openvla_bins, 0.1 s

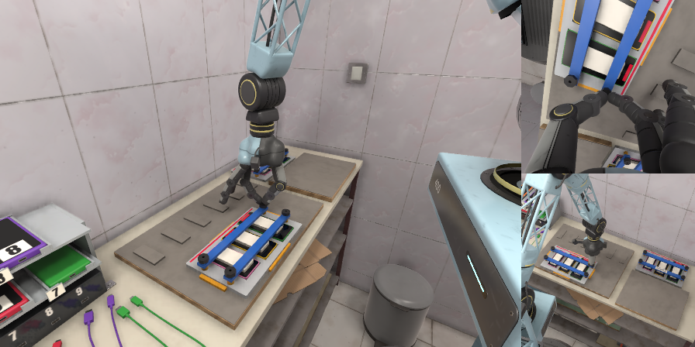R 4 63 723, 0 90 43, -98 -9 20, 0, tips 0 -13 176, 30 99 175, 0 9 178, -30 98 175. Camera 447, 1 -90 -43

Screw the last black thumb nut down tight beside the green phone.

128 128 128 129 166 147 0 128 128 128 128 128 128 128 128 128 128 127 129
